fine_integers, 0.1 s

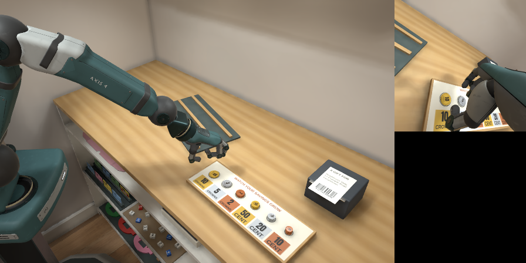R 604 111 80, 1 0 -100, 98 17 1, 28, tips 16 17 107, 16 77 108, 6 43 72. Camera 605 -563 694, -3 80 -60, 100 0 -6
60425,11107,7961,20147,24029,82,2799,1621,1714,10692,1622,7677,10799,636,4348,7240

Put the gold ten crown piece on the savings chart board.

58065,10637,11706,20161,24059,39,2795,1578,1745,10694,1619,7675,10791,637,4323,7354
